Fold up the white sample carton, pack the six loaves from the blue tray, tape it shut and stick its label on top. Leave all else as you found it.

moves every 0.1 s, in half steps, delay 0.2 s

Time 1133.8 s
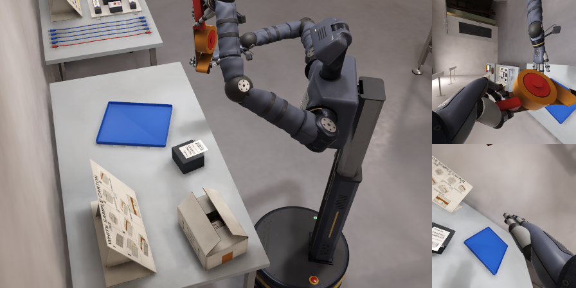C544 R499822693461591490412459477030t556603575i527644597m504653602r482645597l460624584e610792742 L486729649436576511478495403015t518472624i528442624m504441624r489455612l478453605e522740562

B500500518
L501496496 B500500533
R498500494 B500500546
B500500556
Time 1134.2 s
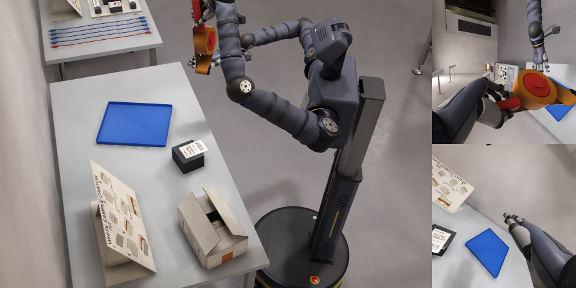C544 R497822689461591488412459474030t556603575i527644597m504653602r482645597l460624584e607792742 L485729645436576508481495402015t518472624i528442624m504441624r489455612l478453605e523739560

L499498492 B500500564
R501498497 B500500571
R501498497 B500500575
L504496499 B500500577
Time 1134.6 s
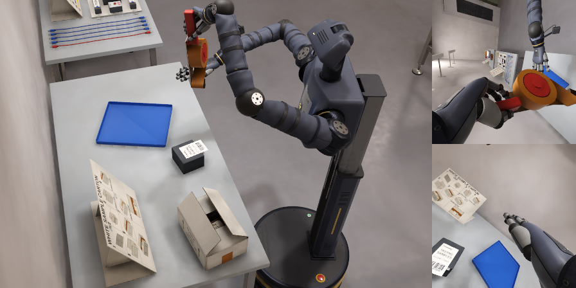C544 R483822666464591482418459460030t556603575i527644597m504653602r482645597l460624584e585792738 L479729621436576497498495400015t518472624i528442624m504441624r489455612l478453605e530739545

B500500576
R502498499 B500500573
B500500567
B500500560
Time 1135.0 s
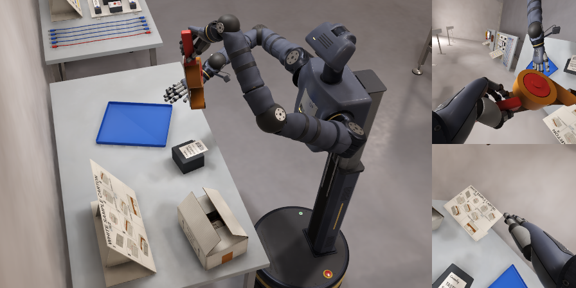C544 R473822637468591475428459444030t556603575i527644597m504653602r482645597l460624584e556793726 L479729592437576485518495402015t518472624i528442624m504441624r489455612l478453605e545740526

B500500550
L504496505 B500500538
R501500504 B500500525
R502500506 L502498506 B500500512
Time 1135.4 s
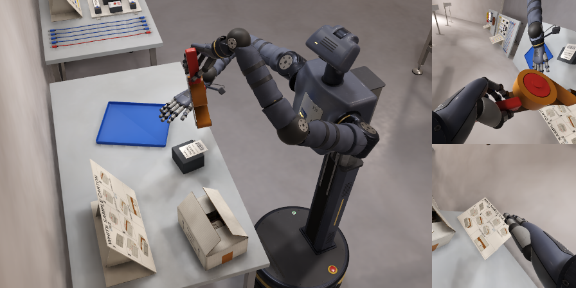C544 R469822608473591469440459431030t556603575i527644597m504653602r482645597l460624584e534793713 L483729565441576473537495407015t518472624i528442624m504441624r489455612l478453605e560740514

R500500506 L501498508
hold
hold
R502498499
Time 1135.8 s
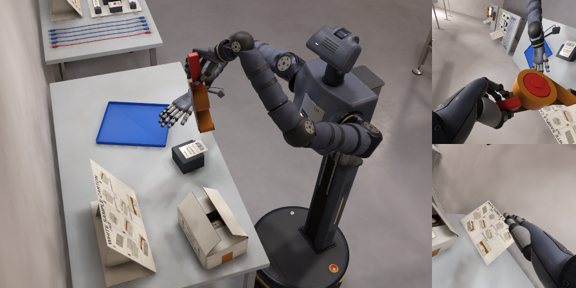C544 R469822604474591468442459429030t556603575i527644597m504653602r482645597l460624584e529792709 L485729561442576471540495408015t518472624i528442624m504441624r489455612l478453605e565740512

hold
hold
hold
hold
